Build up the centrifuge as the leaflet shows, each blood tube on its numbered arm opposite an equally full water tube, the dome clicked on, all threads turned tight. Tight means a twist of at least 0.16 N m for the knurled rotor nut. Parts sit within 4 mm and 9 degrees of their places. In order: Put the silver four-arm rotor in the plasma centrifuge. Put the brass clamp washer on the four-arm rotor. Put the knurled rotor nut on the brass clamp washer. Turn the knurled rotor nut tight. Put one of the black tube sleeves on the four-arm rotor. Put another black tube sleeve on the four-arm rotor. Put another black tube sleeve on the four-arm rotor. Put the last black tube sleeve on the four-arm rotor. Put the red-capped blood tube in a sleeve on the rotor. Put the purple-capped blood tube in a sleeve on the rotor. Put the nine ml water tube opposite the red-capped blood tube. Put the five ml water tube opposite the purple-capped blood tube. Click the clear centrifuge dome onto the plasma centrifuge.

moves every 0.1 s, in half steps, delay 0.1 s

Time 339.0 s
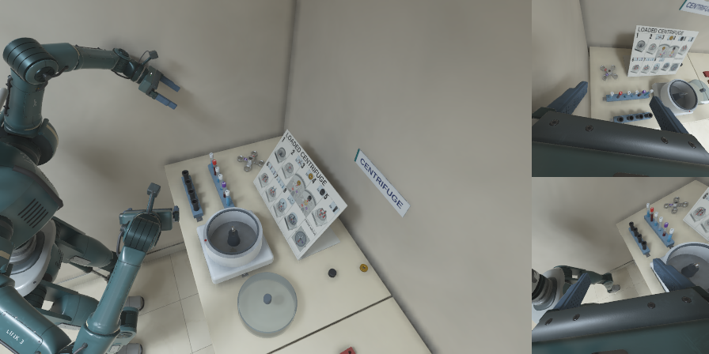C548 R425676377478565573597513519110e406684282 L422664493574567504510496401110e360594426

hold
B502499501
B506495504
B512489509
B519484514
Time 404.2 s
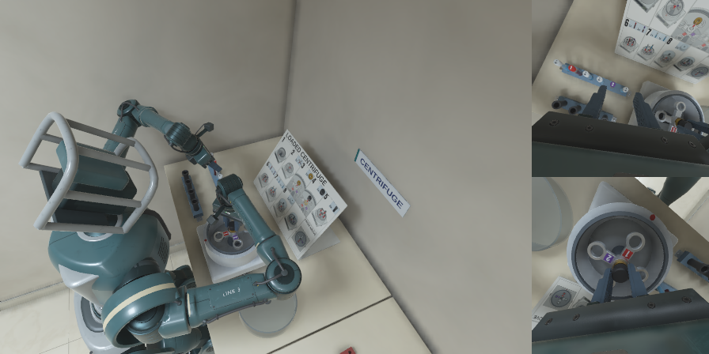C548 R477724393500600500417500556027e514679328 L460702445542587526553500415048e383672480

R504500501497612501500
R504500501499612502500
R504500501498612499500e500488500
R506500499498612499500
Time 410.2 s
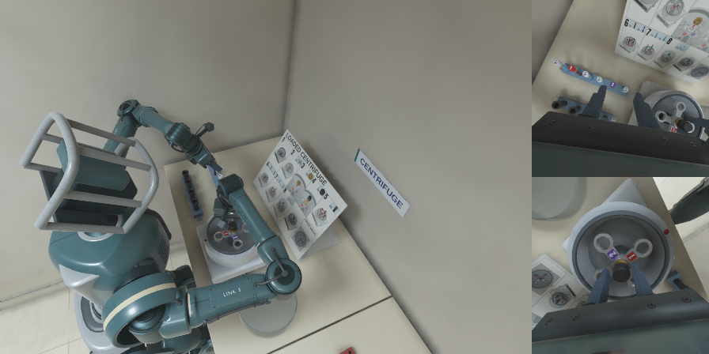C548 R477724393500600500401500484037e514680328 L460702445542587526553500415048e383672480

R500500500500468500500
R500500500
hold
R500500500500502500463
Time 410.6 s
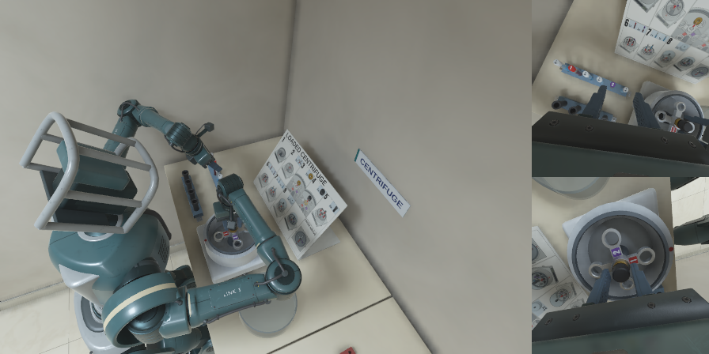C548 R477724393500600500405500470037e514680328 L460702445542587526553500415048e383672480

hold
hold
hold
R503500499500504500500
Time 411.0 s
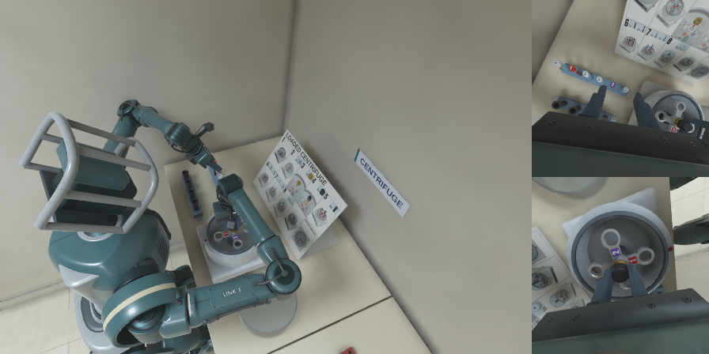C548 R477724393500600500404500470027e514680328 L460702445542587526553500415048e383672480

R503500499500538500500
R502500501500580500500e500492500
R502500501498604499500
R504500501498612499500
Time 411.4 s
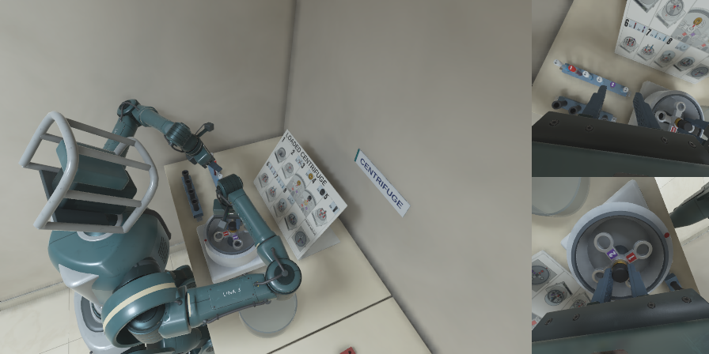C548 R477724393500600500402500518027e514679328 L460702445542587526553500415048e383672480

R504500501499614502500
R504500501500614500500
R504500501498612499500
R504500501497612501500e500490500
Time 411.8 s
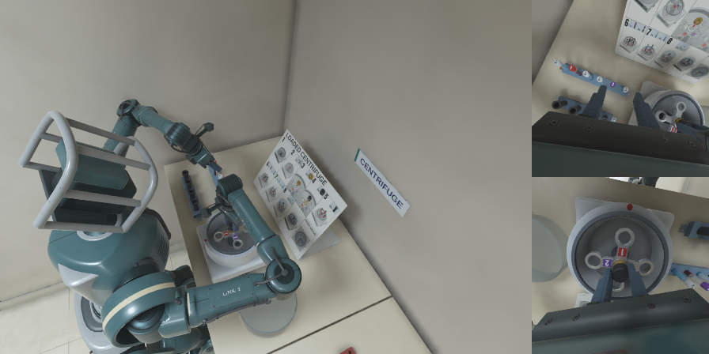C548 R477724393500600500446500584027e514679328 L460702445542587526553500415048e383672480

R504500501497614501500
R506500499498614499500
R506500499498614499500
R506500499497614501500
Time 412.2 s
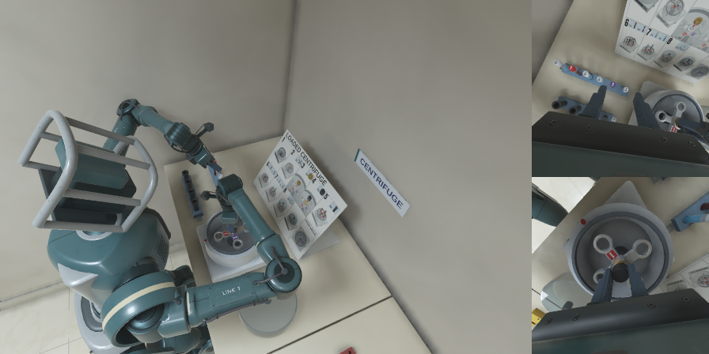C548 R477724394500600501524499597027e514677328 L460702445542587526553500415048e383672480

R506500499497612501500e501486496
R504500498497612501500
R504500498497614501500
R504500498497614501500
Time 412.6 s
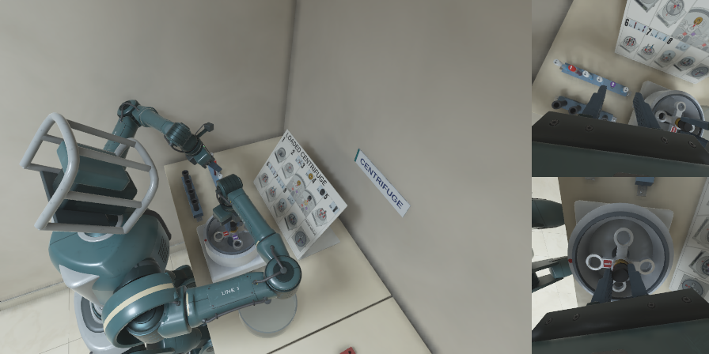C548 R477724394500600501587500548027e514675327 L460702445542587526553499415048e383673480

R504500498496614502500
R504500498496612502500
R502500497497612501500
R502500497499614502500
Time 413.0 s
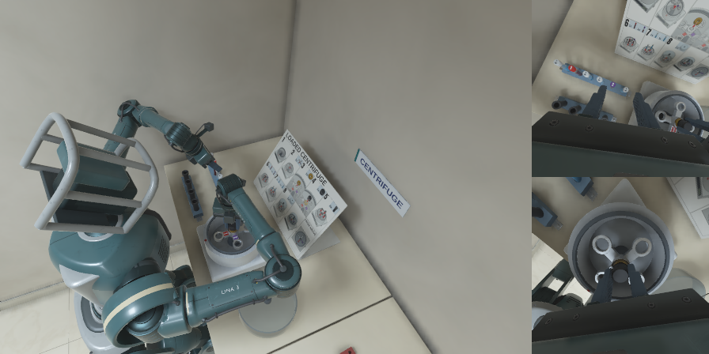C548 R477724394500600501595500469027e514674327 L460702445542587526553500415048e383673480

R502500497499614502500
R502500497499612502500
R501500498498612503500
R501500498498612503500
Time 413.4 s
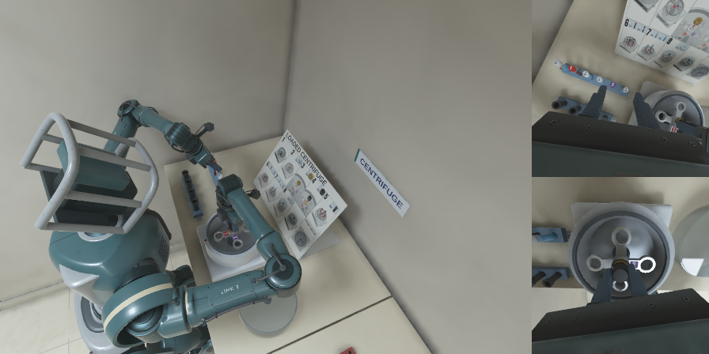C548 R477724394500600501542500409027e514672327 L460702445542587526553500415048e383673480

R501500498497614501500
R501500498497612501500
R501500498497612501500e499482497
R500500500497608501500
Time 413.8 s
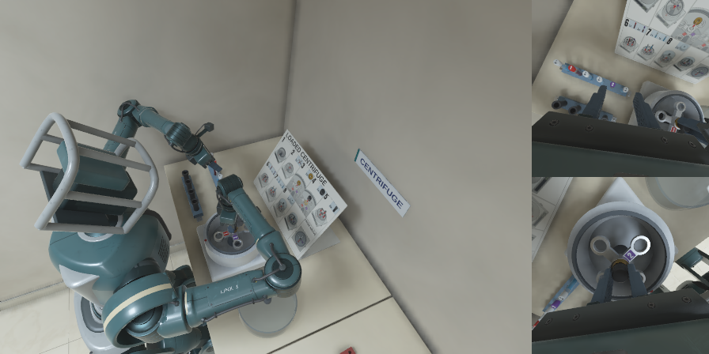C548 R477725393500600501462501408027e514670327 L460702445542587526553500415048e383672480

R500500500497574501500
R500500500499532502500
hold
hold
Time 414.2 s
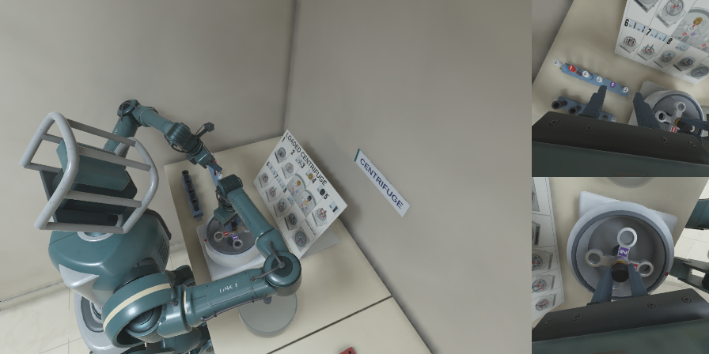C548 R477725393500600501433501426027e514669327 L460702445542587526553500415048e383672480

R502500501499498502510
hold
R500500500
hold
